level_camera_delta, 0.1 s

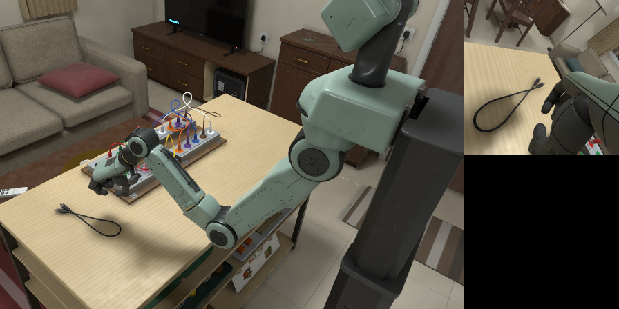R -316 839 903, 3 99 15, -100 2 7, 11, tips 22 35 129, 24 78 131, 8 52 89, -13 48 80. Base. Camera 931, 5 58 81, 100 -9 0

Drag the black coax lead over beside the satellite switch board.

R515520479482494504499t500501500i500500500m500500500r500500500 B500500500
